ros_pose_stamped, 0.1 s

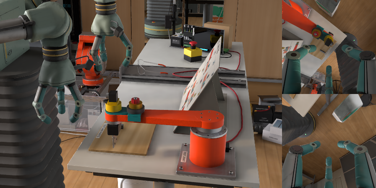R 386 -399 272, 0 0 -100, 24 -97 0, 54, tips 0 -35 147, 30 17 146, -31 17 146. L 461 -136 330, 2 4 -100, -48 -88 -4, 78, tips 0 47 146, 40 -24 147, -40 -24 147. Base. Camera 712 -1335 723, -12 92 -38, 99 13 -1
right_pose: {position: {x: 0.3862, y: -0.3993, z: 0.2719}, orientation: {x: 0.993, y: 0.120, z: 0.000, w: 0.001}}
right_gripper: {position: 0.0538}
right_thumb: {thumb_x: 0.0000, thumb_y: -0.0347, thumb_z: 0.1466}
right_index: {index_x: 0.0303, index_y: 0.0174, index_z: 0.1464}
right_middle: {middle_x: -0.0305, middle_y: 0.0172, middle_z: 0.1463}
left_pose: {position: {x: 0.4614, y: -0.1361, z: 0.3299}, orientation: {x: -0.969, y: 0.246, z: -0.006, w: 0.020}}
left_gripper: {position: 0.0777}
left_thumb: {thumb_x: 0.0000, thumb_y: 0.0471, thumb_z: 0.1464}
left_index: {index_x: 0.0402, index_y: -0.0237, index_z: 0.1468}
left_middle: {middle_x: -0.0405, middle_y: -0.0237, middle_z: 0.1467}
base: {forward: 0.0000, left: 0.0000, turn_left: 0.000}

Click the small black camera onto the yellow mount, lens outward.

right_pose: {position: {x: 0.3866, y: -0.3992, z: 0.2717}, orientation: {x: 0.993, y: 0.120, z: -0.001, w: 0.001}}
right_thumb: {thumb_x: 0.0000, thumb_y: -0.0352, thumb_z: 0.1466}
right_index: {index_x: 0.0301, index_y: 0.0174, index_z: 0.1464}
right_middle: {middle_x: -0.0307, middle_y: 0.0172, middle_z: 0.1462}
left_pose: {position: {x: 0.4614, y: -0.1361, z: 0.3370}, orientation: {x: -0.969, y: 0.246, z: -0.005, w: 0.020}}
left_gripper: {position: 0.0801}
left_thumb: {thumb_x: 0.0000, thumb_y: 0.0477, thumb_z: 0.1464}
left_index: {index_x: 0.0411, index_y: -0.0244, index_z: 0.1468}
left_middle: {middle_x: -0.0414, middle_y: -0.0244, middle_z: 0.1467}
